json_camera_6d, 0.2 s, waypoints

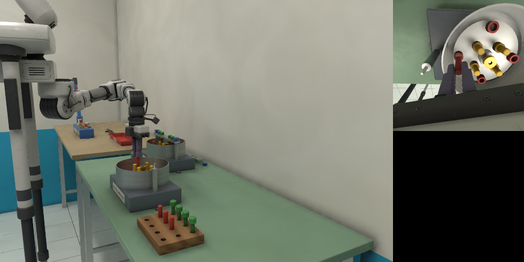R -242 93 1294, -1 99 16, 69 12 -71, 13. Base. Camera 1290, 1 -99 -17
{"arm": {"position": [-0.242, 0.093, 1.294], "rotation": [0.725, -0.108, 0.680, 0.689, 0.122, -0.715], "gripper": 0.013}, "base": [0.000, 0.000, 0.000]}

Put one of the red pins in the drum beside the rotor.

{"arm": {"position": [-0.242, 0.094, 1.294], "rotation": [0.725, -0.108, 0.680, 0.689, 0.122, -0.715], "gripper": 0.000}, "base": [0.000, 0.000, 0.000]}
